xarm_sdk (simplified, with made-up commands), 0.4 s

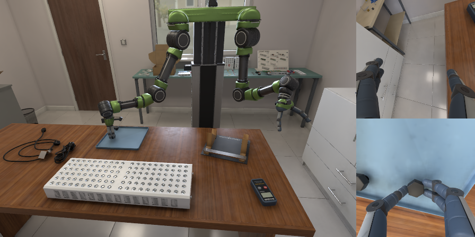R 317 -681 33, 0 0 -100, 96 30 0, 27, tips 0 -22 145, 12 22 147, -12 22 147. L 491 399 183, 64 28 -72, -3 -92 -38, 126, tips 0 75 145, 12 -74 147, -12 -74 147. Base. Camera 1424 -205 704, -89 -2 -45, -1 100 -3
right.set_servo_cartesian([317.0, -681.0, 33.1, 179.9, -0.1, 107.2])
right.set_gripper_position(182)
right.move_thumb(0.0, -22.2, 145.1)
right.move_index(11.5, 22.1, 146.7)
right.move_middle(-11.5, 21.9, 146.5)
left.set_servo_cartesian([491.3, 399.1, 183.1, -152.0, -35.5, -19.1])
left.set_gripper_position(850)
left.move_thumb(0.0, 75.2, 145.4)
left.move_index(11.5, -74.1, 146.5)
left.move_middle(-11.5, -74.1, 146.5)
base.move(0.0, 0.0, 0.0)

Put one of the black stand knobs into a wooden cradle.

right.set_servo_cartesian([326.1, -689.9, 85.9, 179.5, 3.4, 109.7])
right.set_gripper_position(81)
right.move_thumb(0.0, -14.4, 142.8)
right.move_index(11.5, 14.5, 144.8)
right.move_middle(-11.5, 15.2, 144.7)
left.set_servo_cartesian([491.3, 399.1, 183.1, -152.0, -35.6, -19.1])
base.move(0.1, 0.2, 0.0)
